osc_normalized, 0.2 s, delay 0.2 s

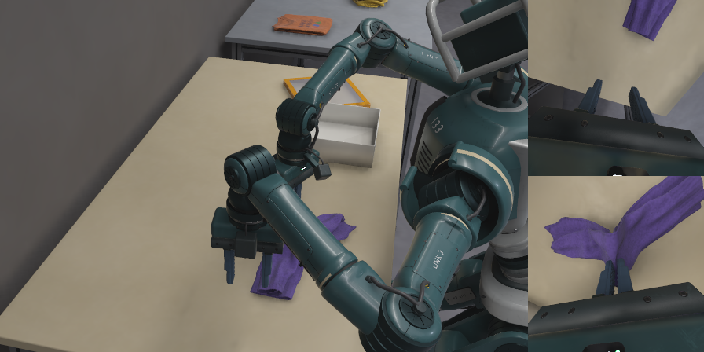R 359 180 83, 0 0 -100, 26 96 0, 7. L 322 448 131, 0 0 -100, -94 -33 0, 46. Base. Camera -9 1118 818, 35 -76 -55, -90 -43 3

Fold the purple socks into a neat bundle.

[-0.003, -0.038, 0.265, 0.003, -0.002, 0.037, 0.88, 0.000, 0.000, 0.000, 0.000, 0.000, 0.000, 0.16, 0.000, 0.000, 0.000]
